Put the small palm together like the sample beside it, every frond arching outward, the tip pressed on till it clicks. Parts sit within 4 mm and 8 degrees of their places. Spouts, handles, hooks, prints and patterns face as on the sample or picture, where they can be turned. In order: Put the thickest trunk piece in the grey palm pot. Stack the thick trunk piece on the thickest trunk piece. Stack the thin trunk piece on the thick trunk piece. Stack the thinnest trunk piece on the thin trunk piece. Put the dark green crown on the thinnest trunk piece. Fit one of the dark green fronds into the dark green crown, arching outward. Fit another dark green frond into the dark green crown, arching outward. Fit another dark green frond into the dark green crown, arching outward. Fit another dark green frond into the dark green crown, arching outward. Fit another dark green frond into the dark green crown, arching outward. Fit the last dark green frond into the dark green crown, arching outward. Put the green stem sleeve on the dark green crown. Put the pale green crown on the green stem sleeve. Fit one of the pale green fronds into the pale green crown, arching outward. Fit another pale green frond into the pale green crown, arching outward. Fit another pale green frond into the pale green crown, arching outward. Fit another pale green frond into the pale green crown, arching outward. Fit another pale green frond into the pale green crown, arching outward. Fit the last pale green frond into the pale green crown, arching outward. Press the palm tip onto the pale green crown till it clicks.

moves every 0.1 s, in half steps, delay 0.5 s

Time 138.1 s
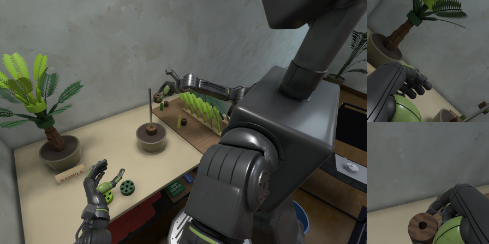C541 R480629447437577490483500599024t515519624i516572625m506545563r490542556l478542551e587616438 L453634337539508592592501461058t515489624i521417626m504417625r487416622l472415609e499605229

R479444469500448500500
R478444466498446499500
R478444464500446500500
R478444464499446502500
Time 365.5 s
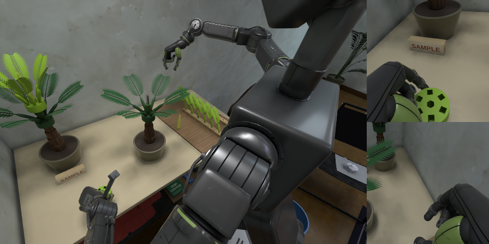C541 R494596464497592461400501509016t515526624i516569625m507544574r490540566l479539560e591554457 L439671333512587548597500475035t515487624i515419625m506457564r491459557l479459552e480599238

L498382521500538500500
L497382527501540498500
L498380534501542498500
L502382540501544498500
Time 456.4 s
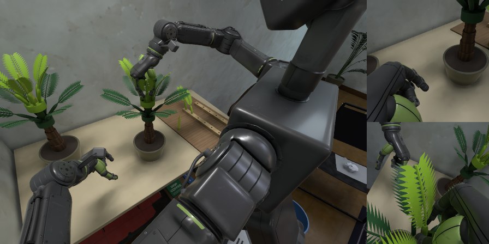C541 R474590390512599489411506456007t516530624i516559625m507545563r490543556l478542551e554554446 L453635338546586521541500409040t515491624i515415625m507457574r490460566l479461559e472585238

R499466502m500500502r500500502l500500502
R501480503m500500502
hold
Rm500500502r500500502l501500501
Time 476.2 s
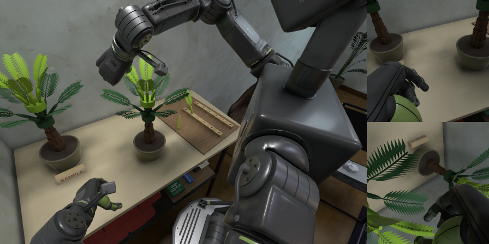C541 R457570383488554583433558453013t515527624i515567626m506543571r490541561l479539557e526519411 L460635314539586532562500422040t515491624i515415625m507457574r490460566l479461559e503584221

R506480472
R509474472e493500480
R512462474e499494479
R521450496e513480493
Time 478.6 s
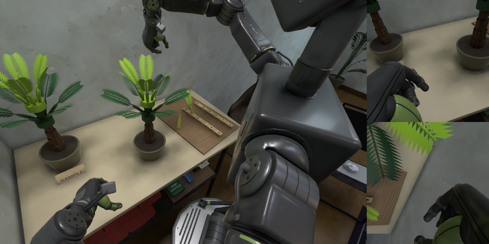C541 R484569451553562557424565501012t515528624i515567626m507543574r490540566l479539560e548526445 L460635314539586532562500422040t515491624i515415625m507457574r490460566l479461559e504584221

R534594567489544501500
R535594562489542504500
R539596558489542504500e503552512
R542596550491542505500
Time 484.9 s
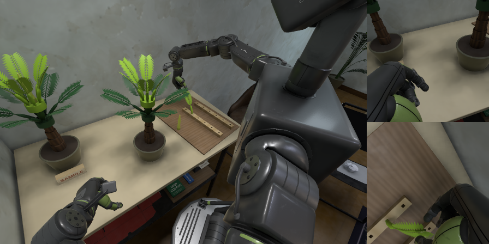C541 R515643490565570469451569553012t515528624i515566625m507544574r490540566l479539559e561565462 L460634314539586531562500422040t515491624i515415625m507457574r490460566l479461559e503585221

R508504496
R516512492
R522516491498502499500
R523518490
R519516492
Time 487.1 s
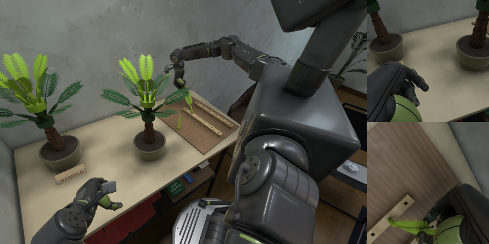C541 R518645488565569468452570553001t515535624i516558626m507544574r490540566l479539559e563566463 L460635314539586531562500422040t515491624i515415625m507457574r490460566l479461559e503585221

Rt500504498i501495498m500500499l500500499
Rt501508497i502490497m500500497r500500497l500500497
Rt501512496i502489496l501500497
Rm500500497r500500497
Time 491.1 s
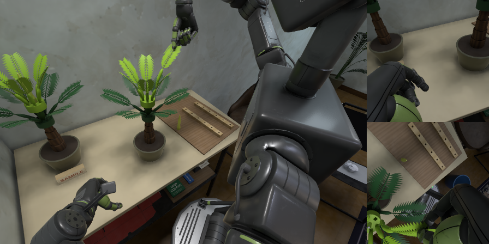C541 R497557418470572438555567550000t516539624i518551625m507545563r490543556l478542551e571521452 L460635314539586532562500422040t515491624i515415625m507457574r490460566l479461559e503585221

hold
hold
hold
R503500502
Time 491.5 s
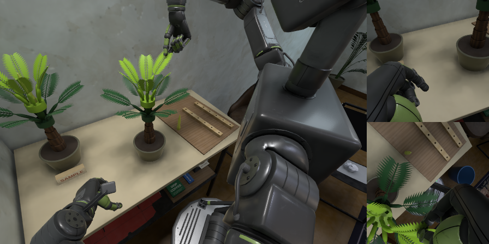C541 R492560412466572439558567546000t516539624i518551625m507545563r490543556l478542551e565520450 L460635314539586532562500422040t515491624i515415625m507457574r490460566l479461559e503584221

hold
Rt503510497i500490496
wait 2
R502498501500502497500t504513496i502489496
R500500503500506493500t504514495i502488495
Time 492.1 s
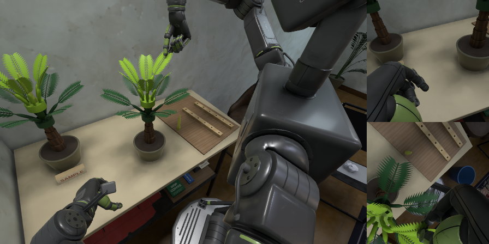C541 R492560412465572439558567546000t516539624i518551625m507545563r490543556l478542551e565520450 L460635314539586532562500422040t515491624i515415625m507457574r490460566l479461559e503585221

R500502503500510490500
R502502501500512487500i502487495
R502502501501512486500t503513495
R503502500501510486500
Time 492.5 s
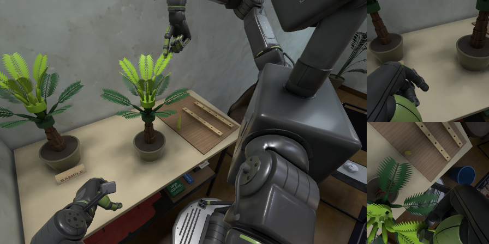C541 R492561412465572439558567546000t516539624i517551625m507545563r490543556l478542551e565520450 L460635314539586532562500422040t515491624i515415625m507457574r490460566l479461559e503585221

R503502500499506492500
R503502500500504497500
hold
R504500501500500500500
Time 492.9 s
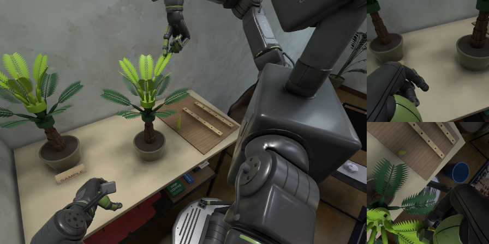C541 R491561413467574441566563542000t517539624i517551625m507545563r490543556l478542551e563520449 L460635314539586532562500422040t515491624i515415625m507457574r490460566l479461559e503585221

hold
hold
R502498501504494505500
R502498501508488509500
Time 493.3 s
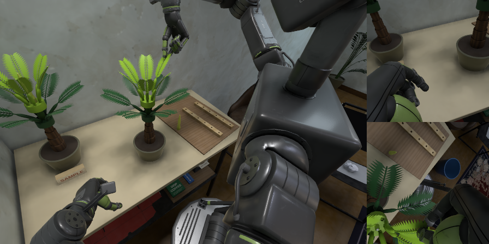C541 R491562413469576443572558538000t517540624i517551626m507545563r490543556l478542551e560519447 L460635314539586532562500422040t515491624i515415625m507457574r490460566l479461559e503584221

R503496500510486513500
R503496500509486512500e510490497
R503500500505492506500
R503502500
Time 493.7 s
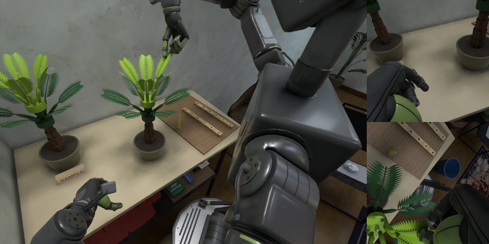C541 R491562413469576443572557538000t517540624i517551626m507545563r490543556l478542551e560519447 L460635314539586532562500422040t515491624i515415625m507457574r490460566l479461559e503584221

R502506501
R503510502
R505510504495506496500t502512495i503486494
R506510505490510493500
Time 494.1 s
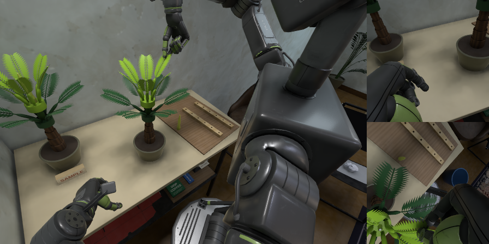C541 R491562413469578445564560549000t517540624i517551626m507545563r490543556l478542551e562518447 L460635314539586532562500422040t515491624i515415625m507457574r490460566l479461559e503584221

R505508504
R504508501496502499500
hold
hold
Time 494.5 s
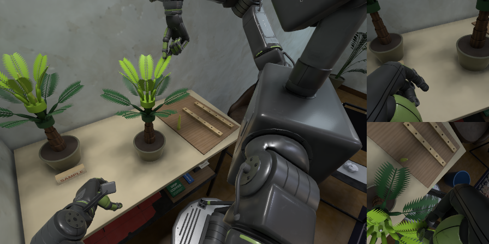C541 R491564413468578446563560549000t517540624i517551626m507545563r490543556l478542551e562518447 L460635314539586532562500422040t515491624i515415625m507457574r490460566l479461559e503584221

hold
R500508497498506499500t503518493i500483492
R502512497497510498500t503519493i500482492
R501516498497506498500
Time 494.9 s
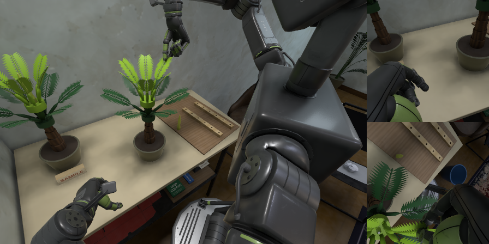C541 R492566413468576443567560543000t517539624i520550625m507545563r490543556l478542551e562520449 L460634314539586532562500422040t515491624i515415625m507457574r490460566l479461559e503584221

R501516498i502483492
R500518497
R500518497
R500514497
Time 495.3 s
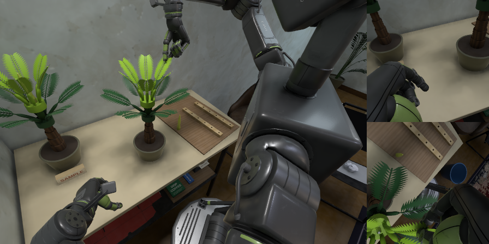C541 R492566413467576443568560542000t517539624i520550625m507545563r490543556l478542551e562520449 L460635314539586532562500422040t515491624i515415625m507457574r490460566l479461559e503585222

R500510497
R500510497
hold
R498502496
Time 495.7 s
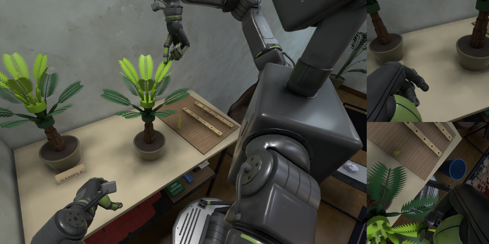C541 R492569413467575443570560539000t516539624i518550625m507545563r490543556l478542551e563522450 L460634314539586532562500422040t515491624i515415625m507457574r490460566l479461559e503585222

R496496495501502498500
R498496493
hold
hold
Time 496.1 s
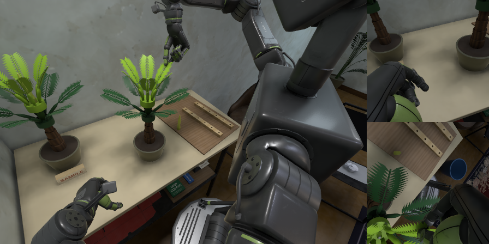C541 R492570414466575443570561539000t516539624i518550625m507545563r490543556l478542551e563522450 L460634314539587532562500422040t515491624i515415625m507457574r490460566l479461559e503585222

Rt505519493
R502498501
hold
hold
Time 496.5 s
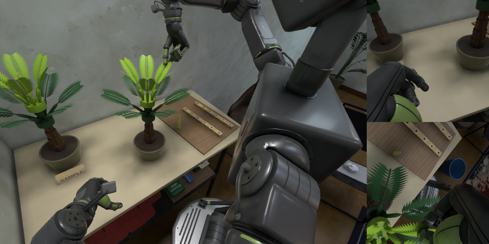C541 R492570413466576444570560538000t516539624i518550625m507545563r490543556l478542551e562522450 L460635314539586532562500422040t515491624i515415625m507457574r490460566l479461559e503585222

hold
R503498500
hold
hold
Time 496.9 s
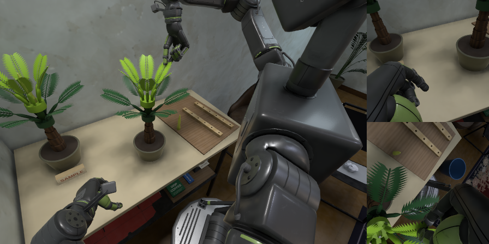C541 R492570413467576444570560538000t516540624i518551625m507545563r490543556l478542551e562522450 L460635314539586532562500422040t515491624i515415625m507457574r490460566l479461559e503584221

hold
Rt505517493
Rt502508497i500492497
R503500500t500499500i500501500
R501502498t500497500i500503500
Rt500495500i500505500
R503500500t500488500i499514500m500499503r500498502l500499502
Rt499485500i498517500m500499507r500499504
Rt499489500i498513500m500498507r500497505l501498505
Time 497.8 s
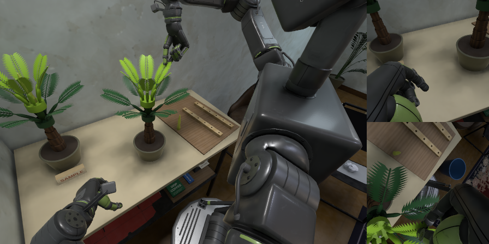C541 R492569413467576444570560539000t516539624i518551625m507545563r490543556l478542551e562522450 L460635314539586532562500422040t515491624i515415625m507457574r490460566l479461559e503584221

Rt499496500m500500506r500499506l501497504
Rm500500505l501498505
Ri499500500r500500504l500499504
hold
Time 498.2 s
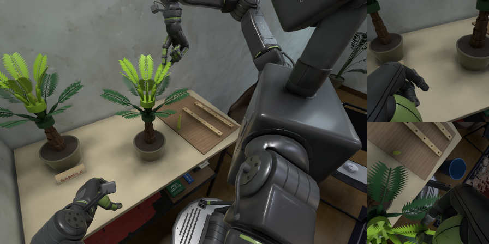C541 R492570413467576444570560539006t516531624i517560625m507544564r490542557l478542552e562522450 L460635314539586532562500422040t515491624i515415625m507457574r490460566l479461559e503584221

Rr500500502
R505492506
R510482513r500500501
R515476519
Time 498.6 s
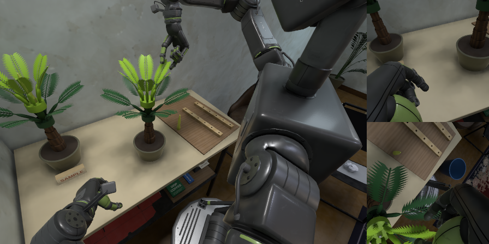C541 R492570413467576444570560539017t515524624i516570625m507543573r490540563l479539557e562522450 L460635314539586532562500422040t515491624i515415625m507457574r490460566l479461559e503584221

R516474522
R518478529500494500500
R522486537503488500500
R526498545507478498500
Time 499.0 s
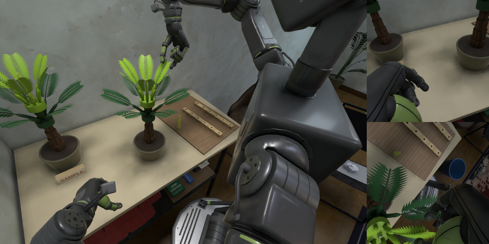C541 R492569414467576444570560539017t515524624i515570625m507543574r490540565l478539559e563522450 L460635314539586532562500422040t515491624i515415625m507457574r490460566l479461559e503584221

R527508554508466496500
R523516555510456497500
R517520551513450500500e501508506
R510522546513450500500e500506503
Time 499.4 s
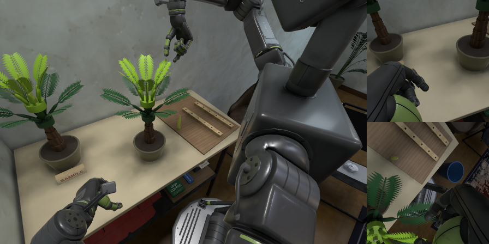C541 R495564419468576443569560541017t515524624i515570625m507543574r490540566l478539559e566522451 L460635314539586532562500422040t515491624i515415625m507457574r490460566l479461559e503584221

R508524542514450501500e501510506
R508530539513450503500e503514510
R506536535512448504500
R505540529514448505500
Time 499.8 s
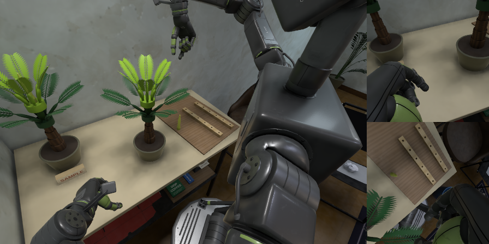C541 R500566429483579442559556559017t515524624i515570625m507543574r490540566l478539559e568525454 L460635314539586532562500422040t515491624i515415625m507457574r490460566l479461559e503584221

R505544524512448507500
R505548516512450507500
R506548512511450509500
R507550508510448510500e525522514
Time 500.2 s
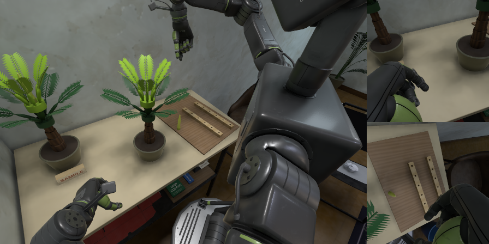C541 R503572439504585448531549582017t515524624i515570625m507543574r490540566l478539559e568527455 L460634314539586532562500422040t515491624i515415625m507457574r490460566l479461559e503584221

R508552503509450512500
R507550500509450512500
R507552500506450512500
R507552498503450512500
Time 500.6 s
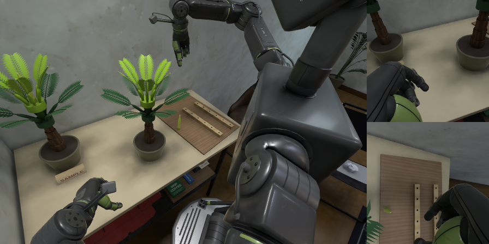C541 R504584446520591463490540591017t515524624i515570625m507543574r490540566l478539559e571532458 L460635314539586532562500422040t515491624i515415625m507457574r490460566l479461559e503584221

R508552496505450514500
R508552496505450514500
R508552496502450514500e544534509
R508552496499450514500
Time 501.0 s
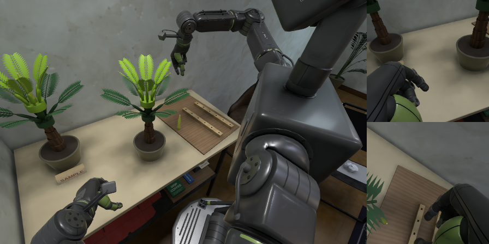C541 R505596447525594478452532582017t515524624i515570625m507543574r490540566l478539559e578538462 L460635314539586532562500422040t515491624i515415625m507457574r490460566l479461559e503584221

R508550496499450514500
R508552496497448513500
R506552495495448514500
R506552495495450514500
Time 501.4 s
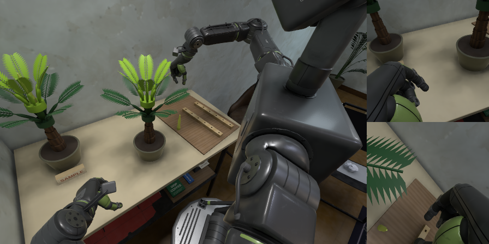C541 R506608447522597490422523558017t515524624i515570625m507543574r490540566l478539559e586547465 L460635314539586532562500422040t515491624i515415625m507457574r490460566l479461559e503584221

R508552496495450514500
R508552496493450512500
R506556495491450511500e503524502
R505556496491454511500e495524504
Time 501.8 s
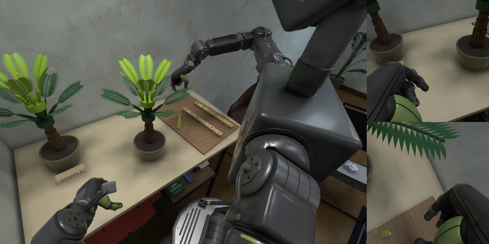C541 R507620446515599496404516523017t515524624i515570625m507543574r490540566l478539559e595555466 L460634314539586532562500422040t515491624i515415625m507457574r490460566l479461559e503584221

R505556496493462510500
R502546497495472506500
R502536497498484503500
R502522497500492503500
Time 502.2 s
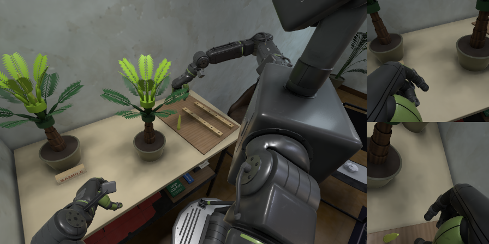C541 R508630446509600496401508490017t515524624i515570625m507543574r490540566l478539559e599560466 L460634314539586532562500422040t515491624i515415625m507457574r490460566l479461559e503585222

hold
hold
hold
R503498500
